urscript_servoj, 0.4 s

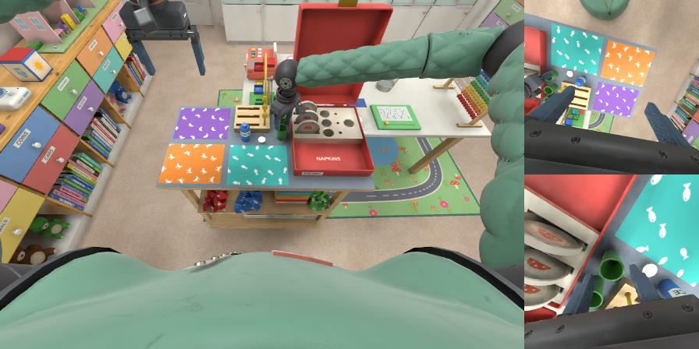R joints 87 35 -109 108 81 -72 30, 704 -83 850, 0 -1 -100, -70 71 0, 55. L joints 92 55 -78 130 -80 100 -105, 579 204 1162, 0 0 -100, 0 100 0, 110. Torso joints 711. Base. Head 0 60. Camera 130 2 1452, 49 0 -87, 0 -100 0
servoj([1.5258, 0.6166, -1.8958, 1.8807, 1.4157, -1.2516, 0.5190]) # right
rq_move(128) # right
servoj([1.6114, 0.9678, -1.3544, 2.2649, -1.4027, 1.7441, -1.8276]) # left
rq_move(0) # left
set_torso([0.711])
set_base([0.000, 0.000, 0.0000])
set_head([-0.0002, 1.0513])

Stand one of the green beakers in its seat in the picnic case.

servoj([1.5187, 0.6155, -1.8978, 1.8763, 1.4093, -1.2473, 0.5187]) # right
set_base([0.000, 0.000, -0.0002])
